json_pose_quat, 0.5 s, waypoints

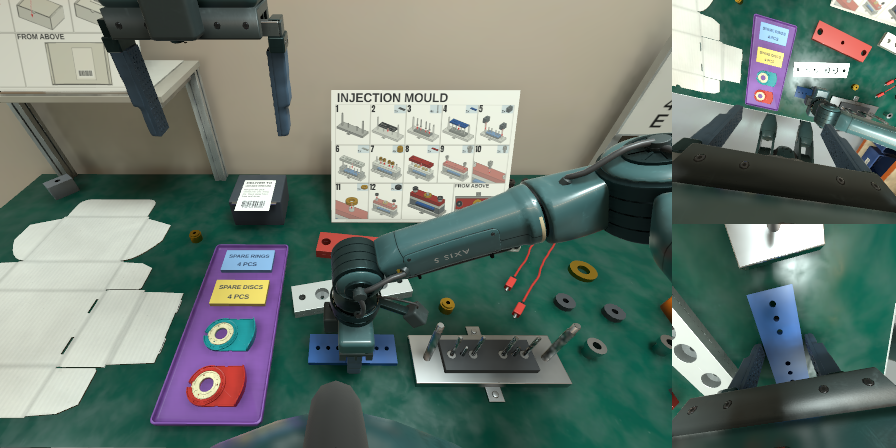R 362 -29 14, 0 -2 -100, -100 0 0, 58. L 401 111 394, 0 0 -100, 0 -100 0, 110. Base. Head 0 43. Camera 112 0 527, 73 0 -68, 0 -100 0
{"right": {"position": [0.362, -0.029, 0.014], "rotation": [0.004, 0.706, -0.708, 0.007], "gripper": 0.058}, "left": {"position": [0.401, 0.111, 0.394], "rotation": [0.001, 1.000, 0.000, 0.000], "gripper": 0.110}, "base": [0.000, 0.000, 0.000], "head": [-0.001, 0.749]}

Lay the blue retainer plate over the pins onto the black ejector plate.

{"right": {"position": [0.362, -0.029, 0.026], "gripper": 0.040}, "left": {"position": [0.401, 0.119, 0.386]}}
